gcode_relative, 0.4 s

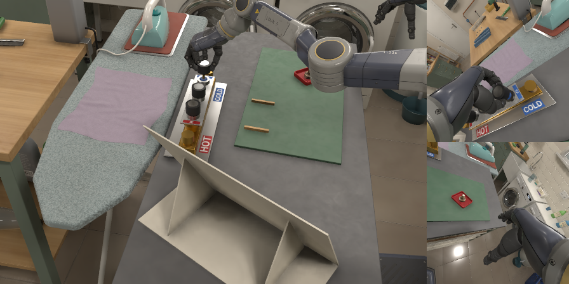R 467 -159 200, 0 0 -100, 100 0 0, 96, tips 15 -12 123, 21 106 124, 4 106 125, -13 107 122, -28 104 102. L 748 348 133, 2 2 -100, -78 -62 -3, 29, tips 15 -23 124, 24 -68 125, 7 -67 125, -10 -43 56, -22 -42 51. Base. Camera -121 1122 893, 54 -51 -67, -67 -74 3

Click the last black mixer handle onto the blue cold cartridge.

T2 G91 G1 X0.1 Y0.7 Z-20.0 A0.3 B-0.1 C0.0 S14.4
